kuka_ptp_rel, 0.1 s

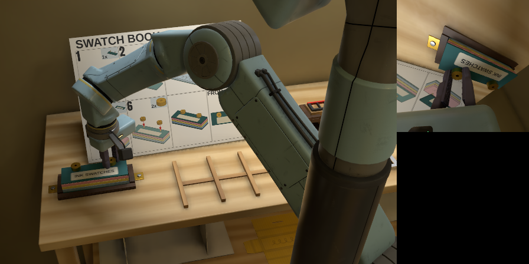R joints -26 50 18 79 -34 63 -7, 553 365 54, 0 1 -100, -62 79 0, 19. Torso joints 425. Base. Camera -272 338 763, 77 -17 -62, -22 -98 0

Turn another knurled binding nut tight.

PTP_REL {A1 -1.66, A2 -0.04, A3 -2.99, A4 -0.54, A5 2.80, A6 -0.08, A7 10.48}
GRIP(10.7)
